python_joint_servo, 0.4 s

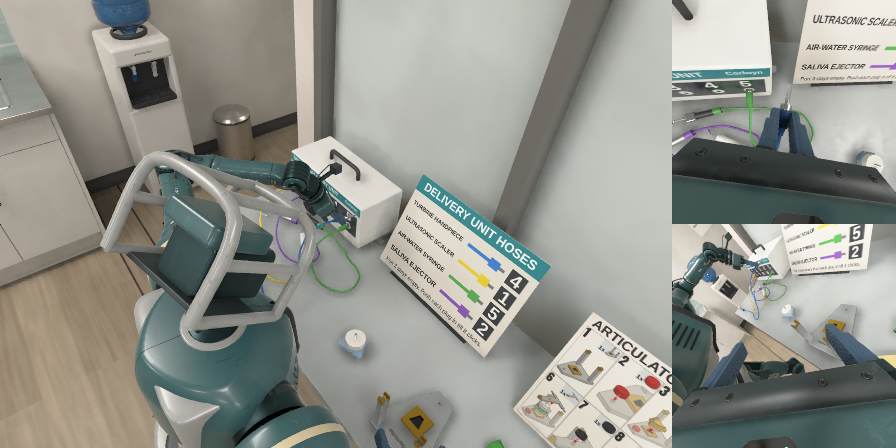R joints -16 31 53 142 -63 98 -9, 254 -250 250, 35 85 -41, 76 -51 -41, 110. L joints 108 85 -106 121 -106 60 31, 469 358 194, 57 -8 -82, -16 -99 -1, 14. Torso joints 439. Base. Camera -26 -436 1035, 38 63 -68, 87 -50 3
right.servo_j([-0.272, 0.540, 0.930, 2.476, -1.093, 1.703, -0.150])
right.gripper.move(0.110)
left.servo_j([1.878, 1.477, -1.858, 2.112, -1.851, 1.042, 0.548])
left.gripper.move(0.014)
torso.move(0.439)
base.move(0.000, 0.000, 0.000)

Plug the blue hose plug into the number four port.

left.servo_j([1.778, 1.564, -1.888, 2.016, -1.950, 0.959, 0.596])
left.gripper.move(0.001)
